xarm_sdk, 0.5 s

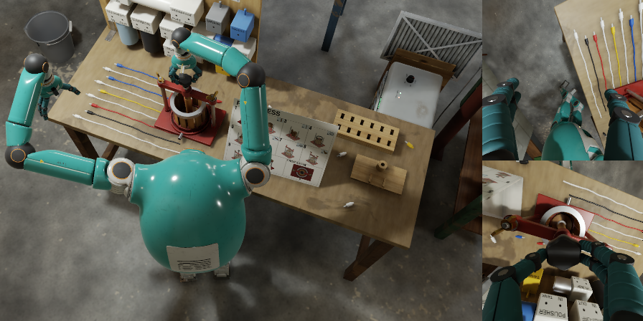R 451 5 306, -1 3 -100, 7 100 3, 44, tips 0 -31 145, 12 31 146, -12 30 146. L 361 470 315, 1 0 -100, 64 -77 1, 126, tips 0 75 145, 12 -74 147, -12 -74 147. Base. Camera -621 -98 1771, 44 -5 -90, -7 -100 3
right.set_servo_cartesian([451.1, 4.6, 306.1, 178.6, -0.6, 175.8])
right.set_gripper_position(298)
right.move_thumb(0.0, -30.8, 144.9)
right.move_index(11.5, 31.1, 146.4)
right.move_middle(-11.5, 30.2, 146.1)
left.set_servo_cartesian([360.6, 469.9, 314.8, 179.4, -0.5, 40.0])
left.set_gripper_position(850)
left.move_thumb(0.0, 75.1, 145.4)
left.move_index(11.5, -74.0, 146.6)
left.move_middle(-11.5, -74.0, 146.6)
base.move(0.0, 0.0, 0.0)

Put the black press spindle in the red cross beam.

right.set_servo_cartesian([450.8, 2.5, 304.1, 178.5, -0.7, 169.6])
right.set_gripper_position(197)
right.move_thumb(0.0, -1.6, 134.8)
right.move_index(11.5, 5.3, 138.6)
right.move_middle(-11.5, 5.4, 138.3)
left.set_servo_cartesian([360.8, 469.3, 315.0, 179.4, -0.5, 40.0])
base.move(-0.1, -0.1, 0.0)
